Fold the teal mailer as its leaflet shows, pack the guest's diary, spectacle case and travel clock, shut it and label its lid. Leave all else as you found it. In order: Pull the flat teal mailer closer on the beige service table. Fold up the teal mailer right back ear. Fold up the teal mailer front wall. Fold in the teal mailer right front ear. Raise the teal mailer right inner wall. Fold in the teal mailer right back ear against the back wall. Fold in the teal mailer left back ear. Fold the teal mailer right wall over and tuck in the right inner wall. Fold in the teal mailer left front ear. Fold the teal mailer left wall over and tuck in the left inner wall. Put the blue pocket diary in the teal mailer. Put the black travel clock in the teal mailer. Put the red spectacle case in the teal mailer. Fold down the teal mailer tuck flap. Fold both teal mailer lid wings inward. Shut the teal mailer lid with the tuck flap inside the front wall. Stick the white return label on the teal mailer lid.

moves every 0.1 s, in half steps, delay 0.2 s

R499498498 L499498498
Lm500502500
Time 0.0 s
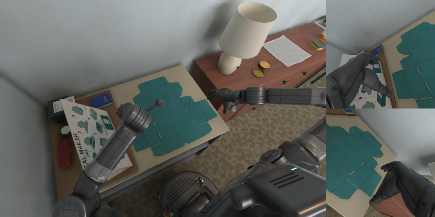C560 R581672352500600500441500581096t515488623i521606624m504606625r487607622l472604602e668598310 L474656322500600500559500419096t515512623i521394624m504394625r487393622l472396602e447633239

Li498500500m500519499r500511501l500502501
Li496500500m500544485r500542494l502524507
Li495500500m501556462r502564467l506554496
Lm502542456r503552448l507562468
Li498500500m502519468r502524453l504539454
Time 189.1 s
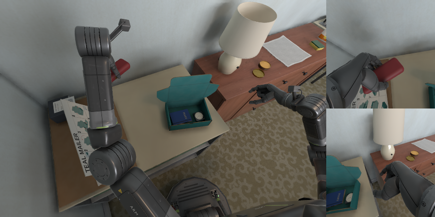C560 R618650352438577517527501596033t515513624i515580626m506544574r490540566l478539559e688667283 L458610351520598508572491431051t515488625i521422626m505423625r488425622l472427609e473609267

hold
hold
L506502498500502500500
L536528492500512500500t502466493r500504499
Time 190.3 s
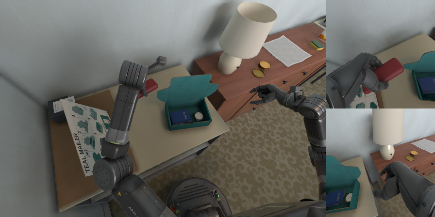C560 R618650351438576517527501596033t515513624i515580626m506544574r490540566l478539559e688667283 L487634347520598502550492414051t515488625i521422626m505423625r487425622l472427609e468631265

L584568488499518498500
L584568490500518500500
L586568493500518500500
L585566496499518498500t503466492
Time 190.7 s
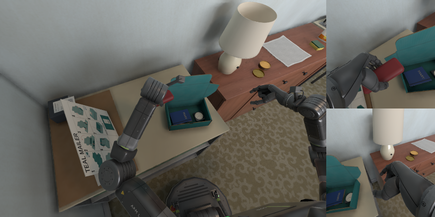C560 R618650351438576517527501596033t515513624i515580626m506544574r490540566l478539559e688667283 L505650344521598499537491407051t515488625i521422626m505423625r487425622l472427609e469641264

L584568501499518498500
L581568508501518497500e529534514
L581570515501518497500
L576570523502516499500
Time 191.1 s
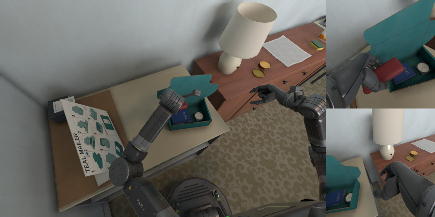C560 R619650351438576517527501596033t515513624i515580626m506544574r490540566l478539559e688667283 L524665344521598496524491403051t516488624i521422626m505423625r487425621l472427609e474650266

L568568529502514499500
L542572518
L512574504
L497574497
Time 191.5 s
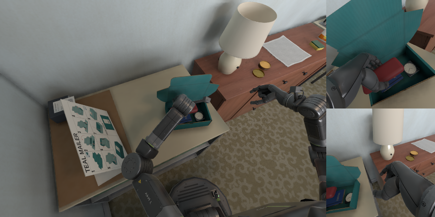C560 R619650351438576517527501596033t515513624i515580626m506544574r490540566l478539559e688667283 L540681350521598494512491401050t516488624i521422626m505423625r487425621l472427609e483657270

L494570496
L497548499
L499524498500500500500
L499512498
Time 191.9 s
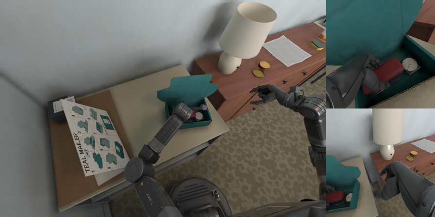C560 R618650351438576517527500596033t515513624i515580626m506544574r490540566l478539559e688667283 L540697350521598494512491401050t516488624i521422626m505423625r487425621l472427609e485665267

L499510498t500467492
L499506498
hold
hold
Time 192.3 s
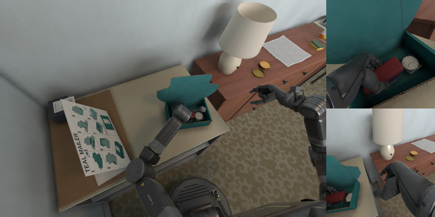C560 R619650351438576517527501596033t515513624i515580626m506544574r490540566l478539559e688667283 L540700350521598494512492401050t516488624i521422626m505423625r487425621l472427609e485667266

Lt500483498i500509499m500506499r500502500
Lt500500501i500500501m500501500r500500501
Lt500501500i500499500m500499500r500499500l500499500
Lt500501500i500498500m500498500r500498500l500498500
L499500496t500501499i500498499m500497500r500497499l500497500
Lt500501500i500497500m500497500r500497500l500496500
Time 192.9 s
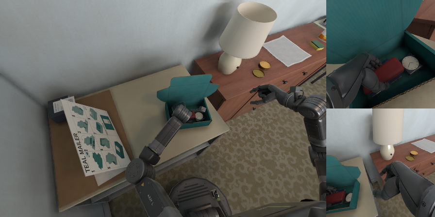C560 R619650351438576517527501596033t515513624i515580626m506544574r490540566l478539559e688667283 L540700350521598495512492401054t516491625i521421626m505423626r487425622l472427609e485667266

Lt500505500i500492500m500492500r500490500l500487500
Lt499505500m500491500r500489500l500485500
Lt499503500
Lt499500500
